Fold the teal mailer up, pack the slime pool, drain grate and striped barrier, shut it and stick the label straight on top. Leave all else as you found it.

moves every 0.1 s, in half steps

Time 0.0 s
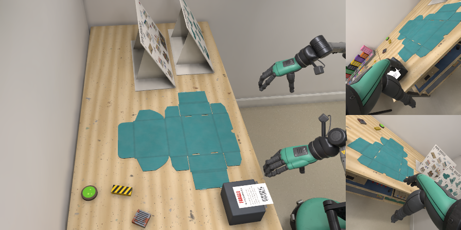C546 R606703481500600500401500512096t515488623i521606624m504606625r487607622l472604602e697687521 L597717397500600500599500488096t515512623i521394624m504394625r487393622l472396602e634692312

hold
Lm500502500
Li498500500m500519499r500511501l500502501
Li496500500m500544485r500542494l502524507
Li495500500m501555462r502563467l506554496
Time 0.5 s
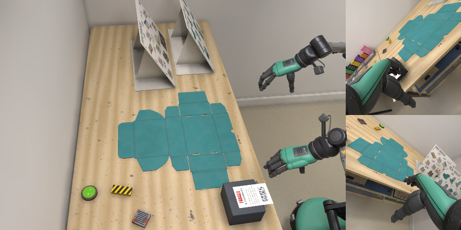C546 R606703481500600500401500511096t515488623i521606624m504606625r487607622l472604602e697687521 L597717397500600500599500488086t515512623i518395624m504428617r487423620l473411608e634692312

Lm502541456r503551448l507561468
Li498500500m502517469r502523457l504537454
Ll502511463
Lm500501494l500499484
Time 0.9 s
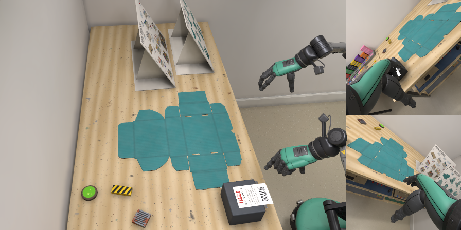C546 R606703481500600500401500511096t515488623i521606624m504606625r487607622l472604602e697687521 L597717397500600500599500488072t515512623i515395624m506456578r490460571l479461563e634692312

Lm500500496r500499495
Rm500498500 Lm500500497r500499496l500500498
Ri498500500m500481499r500489501l500498501
Ri496500500m500456485r500458494l502476507 Lr500500499
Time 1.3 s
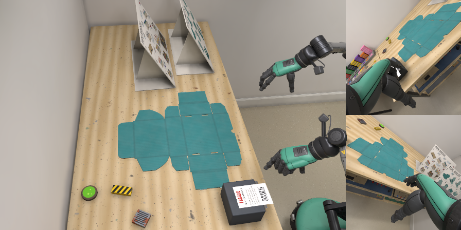C546 R606703481500600500401500511096t515488623i520606624m504594625r487599622l472602603e697687521 L597717397500600500599500488072t515512623i515394624m506456575r490460567l478461560e634692312

Ri495500500m502445462r502437467l506446496
Rm502459456r503449447l507439468
Ri498500500m502483469r502477457l505462455
Rm501496487l501489465
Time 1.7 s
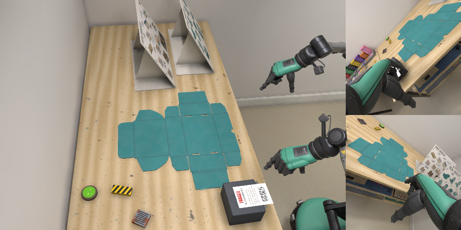C546 R606703481500600500401500512072t515488623i516605624m506544580r490539572l479538570e697687521 L597717397500600500599500488072t515512623i515394624m506456575r490460566l478461560e634692312

Rm500499494l500500486
Rm500500496r500500498l501500497
Rm500500497r500500498l501500498
R500502494496502499500r500500498
